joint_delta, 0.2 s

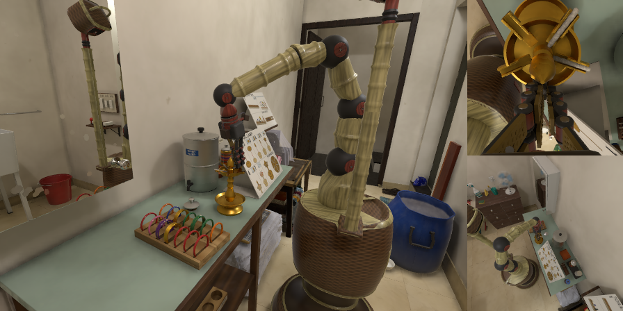R joints -35 -3 23 97 -11 76 -33, 413 207 199, -9 -28 -96, 95 -31 0, 4. Torso joints 34. Base. Camera 32 1035 501, 42 -86 -29, -90 -44 2

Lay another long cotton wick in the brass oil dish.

R500500500500500500500515
